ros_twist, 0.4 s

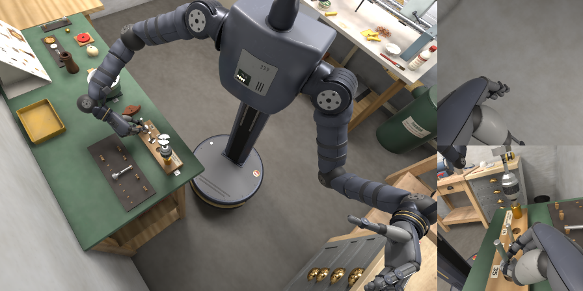R 340 -331 67, -68 35 -64, 46 89 0, 0, tips 15 37 124, 16 57 125, 7 45 63, -11 42 56, -22 42 51. L 443 418 512, 53 -84 4, -82 -53 -23, 96, tips 15 12 123, 21 -106 124, 4 -106 125, -13 -107 122, -28 -104 102. Base. Camera 657 160 962, -44 -18 -88, -56 82 12

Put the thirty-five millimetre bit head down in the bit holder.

right_twist: {linear: {x: 0.000, y: -0.003, z: -0.011}, angular: {x: -0.04, y: 0.01, z: 0.00}}
right_gripper: {position: 0.000}
right_thumb: {thumb_x: 0.000, thumb_y: 0.000, thumb_z: 0.000}
right_index: {index_x: 0.000, index_y: 0.000, index_z: 0.000}
right_middle: {middle_x: 0.000, middle_y: 0.000, middle_z: 0.000}
right_ring: {ring_x: 0.000, ring_y: 0.000, ring_z: 0.000}
right_little: {little_x: 0.000, little_y: 0.000, little_z: 0.000}
left_twist: {linear: {x: 0.000, y: 0.000, z: 0.000}, angular: {x: 0.00, y: 0.00, z: 0.00}}
left_gripper: {position: 0.096}
left_thumb: {thumb_x: 0.000, thumb_y: 0.000, thumb_z: 0.000}
left_index: {index_x: 0.000, index_y: 0.000, index_z: 0.000}
left_middle: {middle_x: 0.000, middle_y: 0.000, middle_z: 0.000}
left_ring: {ring_x: 0.000, ring_y: 0.000, ring_z: 0.000}
left_little: {little_x: 0.000, little_y: 0.000, little_z: 0.000}
cmd_vel: {linear: {x: 0.000, y: 0.000}, angular: {z: 0.000}}
